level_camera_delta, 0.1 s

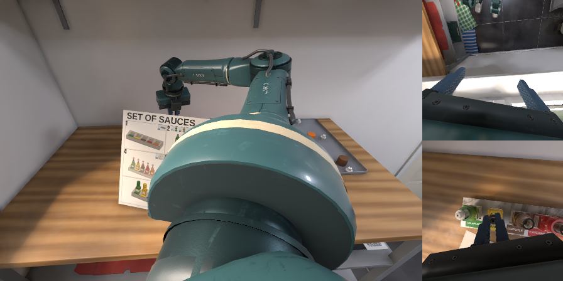R -146 372 669, -14 94 32, 92 1 39, 12. L -463 144 -164, 0 100 0, -25 0 -97, 110. Base. Head -76 36. Camera 1398, 0 59 81, 100 0 0

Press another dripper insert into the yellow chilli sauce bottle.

R500511500500500500490 L500500501 B500500500
